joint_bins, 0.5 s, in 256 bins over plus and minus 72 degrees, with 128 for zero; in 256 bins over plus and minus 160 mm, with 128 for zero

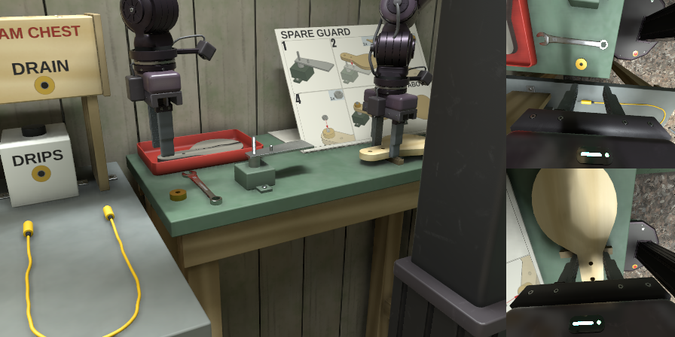R joints 69 47 -123 96 -43 -19 -139, 359 -246 27, 0 0 -100, -100 -6 0, 44. L joints 72 58 -112 115 -58 -24 53, 329 235 112, 0 0 -100, -100 -3 1, 46. Torso joints 948. Base. Camera -378 377 330, 86 -37 -35, -40 -92 -2

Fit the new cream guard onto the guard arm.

128 128 128 128 128 128 128 78 128 128 128 128 128 128 128 106 128 128 128 128
